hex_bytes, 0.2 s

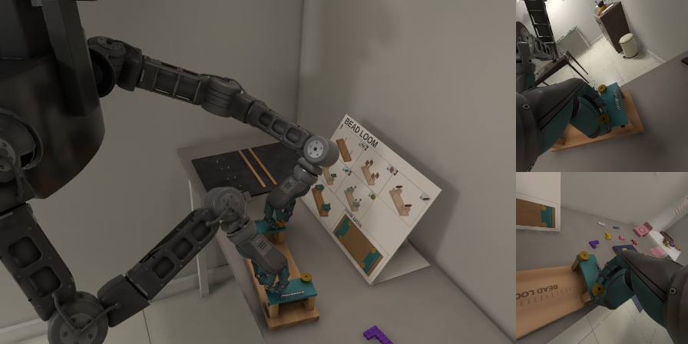R 29 766 684, 1 100 0, 85 -1 -53, 18, tips 13 30 124, 24 65 125, 6 62 125, -10 43 56. L 62 766 901, -1 100 1, 88 0 48, 19, tips 17 -27 125, 24 -61 125, 6 -61 125, -10 -43 56. Base. Camera 866, 0 56 83, 100 0 0

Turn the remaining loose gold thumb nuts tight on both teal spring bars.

800800800800800800C577E47A080180A8458027FF8357FF800800800800800800800800800C2780D86080E7FD7C88008007C9803800800800800800800
